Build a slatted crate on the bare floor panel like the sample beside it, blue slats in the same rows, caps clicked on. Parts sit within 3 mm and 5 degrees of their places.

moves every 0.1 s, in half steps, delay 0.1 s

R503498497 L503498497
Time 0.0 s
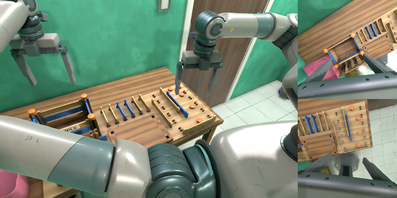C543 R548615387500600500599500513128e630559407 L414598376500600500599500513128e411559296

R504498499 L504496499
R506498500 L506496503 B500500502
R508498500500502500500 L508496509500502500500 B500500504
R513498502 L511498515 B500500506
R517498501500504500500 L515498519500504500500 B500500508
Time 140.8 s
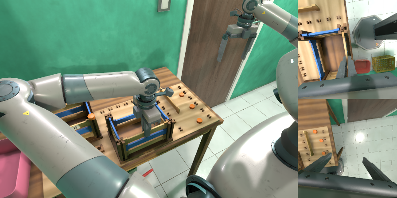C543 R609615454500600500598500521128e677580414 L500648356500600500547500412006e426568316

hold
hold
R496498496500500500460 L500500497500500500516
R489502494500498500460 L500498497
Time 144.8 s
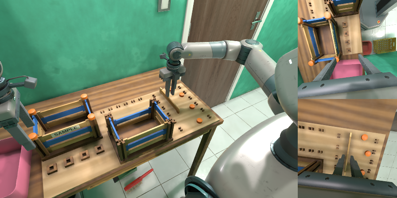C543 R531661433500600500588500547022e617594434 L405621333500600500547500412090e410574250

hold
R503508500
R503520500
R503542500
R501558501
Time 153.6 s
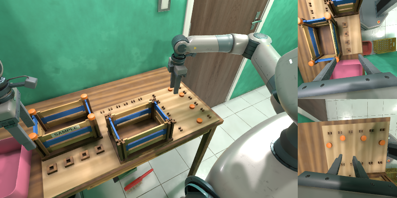C543 R539655437500600500528500404043e624587434 L405621333500600500547500412090e410574250

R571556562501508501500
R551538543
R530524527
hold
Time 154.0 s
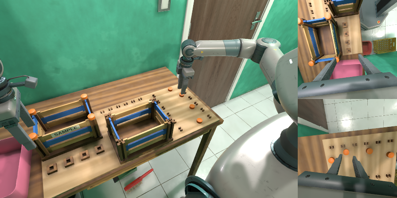C543 R551665447500600500523500403043e635591432 L405621333500600500547500412090e410574250

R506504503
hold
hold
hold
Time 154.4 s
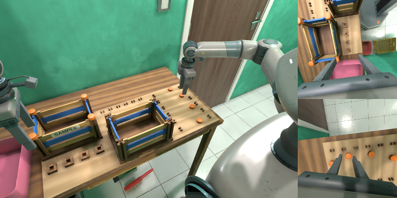C543 R552667449500600500523500403043e636592432 L405621333500600500547500412090e410574250

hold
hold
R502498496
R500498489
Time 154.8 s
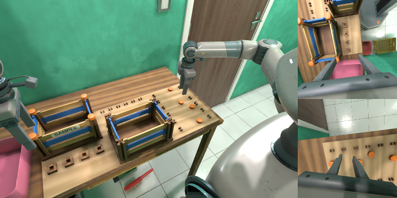C543 R552667449500600500523500403043e636592432 L405621333500600500547500412090e410574250

R497496470
R495496453
R492496439
R493498436
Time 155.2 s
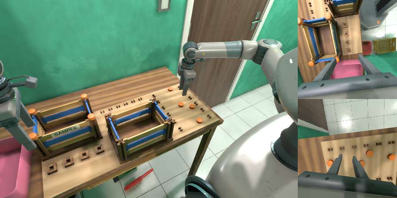C543 R552666445500600500523500403043e636592432 L405621333500600500547500412090e410574250

R495500447499500499500
R497500465
hold
hold
